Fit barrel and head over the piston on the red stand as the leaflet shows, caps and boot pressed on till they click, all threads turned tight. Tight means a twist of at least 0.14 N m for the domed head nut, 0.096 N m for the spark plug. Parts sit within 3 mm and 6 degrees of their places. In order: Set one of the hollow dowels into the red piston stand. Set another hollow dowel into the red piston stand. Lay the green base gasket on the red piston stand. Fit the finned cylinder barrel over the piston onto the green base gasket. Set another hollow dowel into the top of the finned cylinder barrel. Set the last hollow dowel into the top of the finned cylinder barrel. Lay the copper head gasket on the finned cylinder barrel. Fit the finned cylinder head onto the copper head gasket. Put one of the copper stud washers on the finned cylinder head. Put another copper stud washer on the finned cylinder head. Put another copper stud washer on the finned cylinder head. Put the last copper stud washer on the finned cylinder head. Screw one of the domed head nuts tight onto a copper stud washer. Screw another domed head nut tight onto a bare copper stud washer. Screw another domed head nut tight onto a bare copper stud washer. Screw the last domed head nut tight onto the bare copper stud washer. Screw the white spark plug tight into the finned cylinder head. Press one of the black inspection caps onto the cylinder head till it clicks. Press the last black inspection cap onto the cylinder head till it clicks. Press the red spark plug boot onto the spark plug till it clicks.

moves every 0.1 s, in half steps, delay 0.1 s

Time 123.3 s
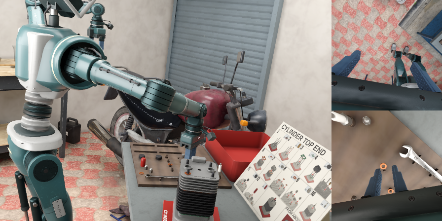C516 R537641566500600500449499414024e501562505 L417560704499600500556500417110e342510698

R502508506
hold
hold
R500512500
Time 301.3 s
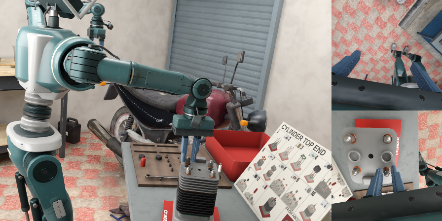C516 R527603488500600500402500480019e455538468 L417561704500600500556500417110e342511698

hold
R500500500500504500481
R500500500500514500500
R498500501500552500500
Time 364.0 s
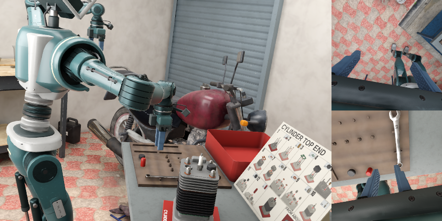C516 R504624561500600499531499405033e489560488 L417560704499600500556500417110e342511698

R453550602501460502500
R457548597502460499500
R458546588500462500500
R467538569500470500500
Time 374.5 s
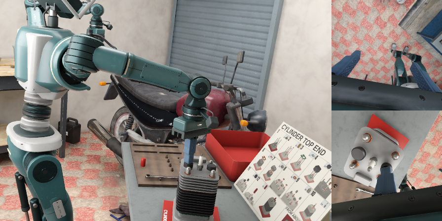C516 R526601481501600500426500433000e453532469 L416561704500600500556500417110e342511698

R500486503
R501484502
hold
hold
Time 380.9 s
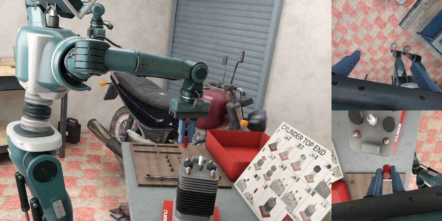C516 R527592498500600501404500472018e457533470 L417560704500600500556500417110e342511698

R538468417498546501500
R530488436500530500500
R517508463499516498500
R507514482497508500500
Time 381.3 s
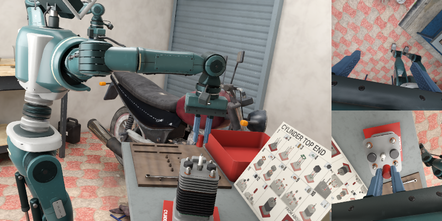C516 R534586482500600501400500502018e459534471 L417560704500600500556500417110e342511698

hold
hold
hold
hold
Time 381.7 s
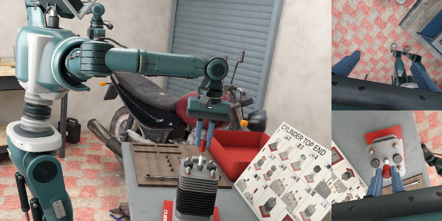C516 R535588480500600500400500505018e460534471 L417560704500600500556500417110e342511698

R503514500
R504524502
R503522500
R500514500
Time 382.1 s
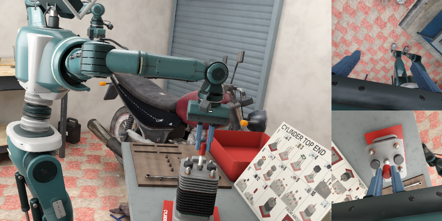C516 R535591480500600500400500504018e460534471 L417561704499600500556500417110e342511698

R500506500
R500502500
hold
hold
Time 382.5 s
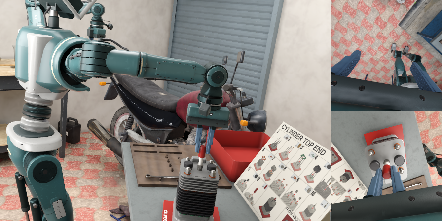C516 R535592480500600500400500504018e460534471 L417561704500600500556500417110e342511698

R500508500
R498514501
R500518503
R501516502
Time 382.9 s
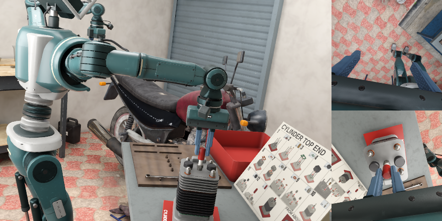C516 R535595480500600500400500505018e460534471 L417560704500600500556500417110e342511698

R501518502
R501524502
hold
R500522500501498502500
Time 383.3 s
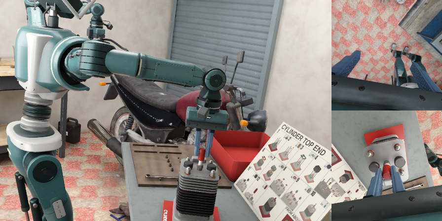C516 R535595480501600500400501505019e460534471 L416561704500600500556500417110e342511698

hold
hold
R501516502
R501510502
R501504502
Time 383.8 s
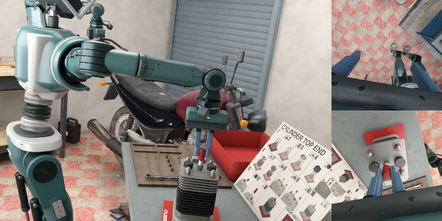C516 R535595480501600500400501504018e460534471 L416561704500600500556500417110e342511698

R500500500
R500498500
hold
hold
hold
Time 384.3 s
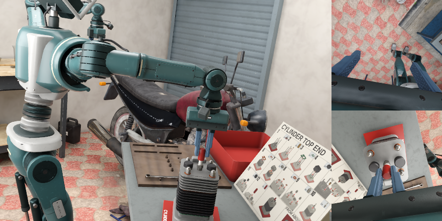C516 R535595480500600500400500504018e460534471 L417560704500600500556500417110e342511698

R501500502500500500510
R501500502500500500508
R500500500
hold
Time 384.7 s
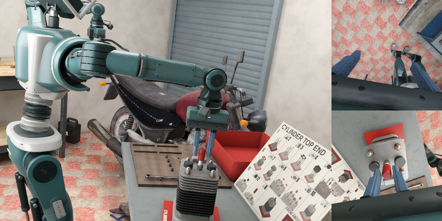C516 R535595481500600500400500504026e460534471 L417560704500600500556500417110e342511698

R500492500
R500480500
R499472498
R499472498
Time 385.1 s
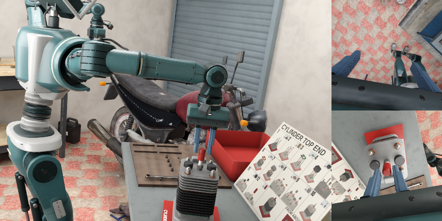C516 R535591480500600500400500504026e460534471 L417560704499600500556500417110e342511698

R500480500
hold
hold
hold
R500500500500500500474
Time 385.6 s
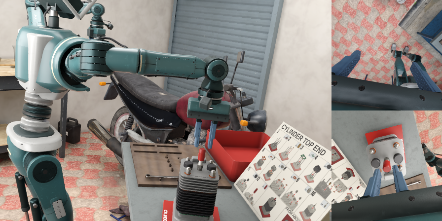C516 R535588480500600500400500504026e460534471 L417560704500600500556500417110e342511698

hold
hold
hold
hold
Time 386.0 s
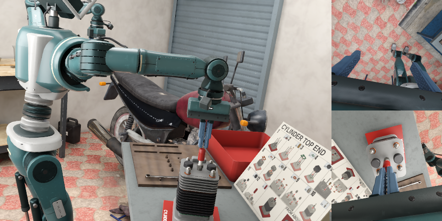C516 R535588480500600500400500504000e460534471 L417561704500600500556500417110e342511698

hold
R500504500
R500512500
R500516500
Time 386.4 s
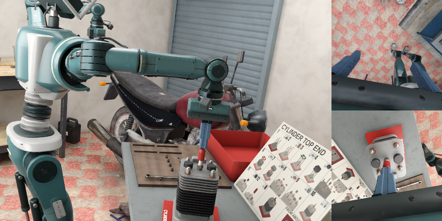C516 R535589480500600500400500504000e460534471 L417561704500600500556500417110e342511698

R500516500
R500522500
R500528500
R503534500
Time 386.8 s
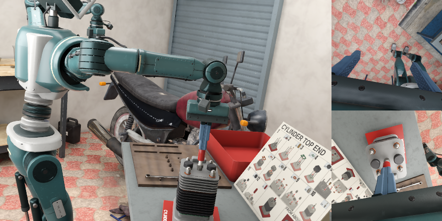C516 R535590480502600500400502504000e460533471 L416561704500600500556500417110e342511698

R503540500
R502542499501500504500
hold
hold
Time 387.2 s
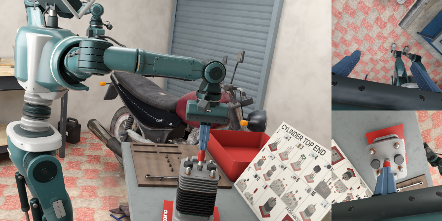C516 R535590480502600500400502505000e460533471 L416561704500600500556500417110e342511698

hold
R503526500e504512499
R503512500
R501498502
R500486500
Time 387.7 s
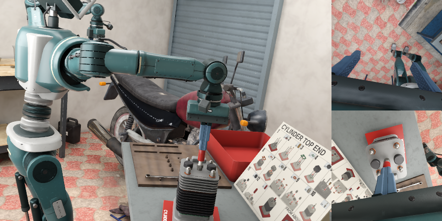C516 R535590480500600500400500504000e460535471 L416561704500600500556500417110e342511698

R500484500
hold
hold
hold
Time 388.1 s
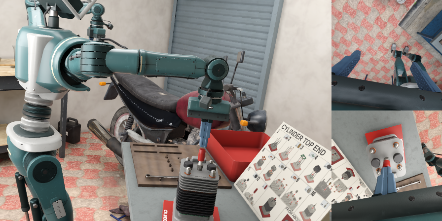C516 R535588481500600500400500504000e460534471 L417560704500600500556500417110e342511698

R492488503500500500540
R480474510500500500540
R458462521500500500540
R437456532500500500538
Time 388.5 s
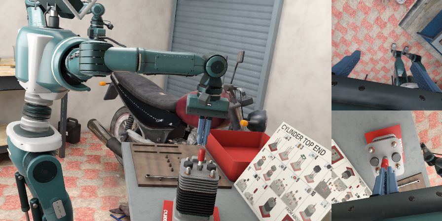C516 R532584482500600500400500504012e456532470 L417560704499600500556500417110e342511698

R423458540
R418464541e434484492
R421472538
R432480533
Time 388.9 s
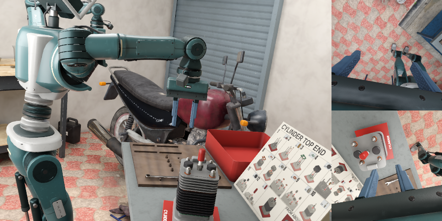C516 R515575490501600500400501504046e441527468 L417560704499600500556500417110e342511698

R452488526
R472494516
R488500507
hold
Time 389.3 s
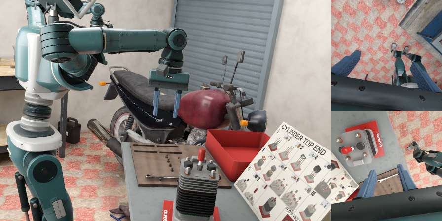C516 R506573495500600500400500504045e436526468 L417561704499600500556500417110e342511698

R500500500
hold
hold
hold
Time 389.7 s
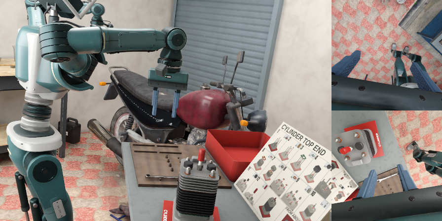C516 R506573495500600500400500504045e436526468 L417560704499600500556500417110e342511698

hold
hold
hold
hold
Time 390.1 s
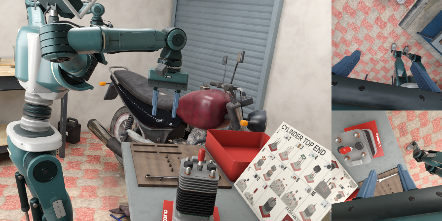C516 R506573495500600500400500504045e436526468 L417560704500600500556500417110e342511698

done
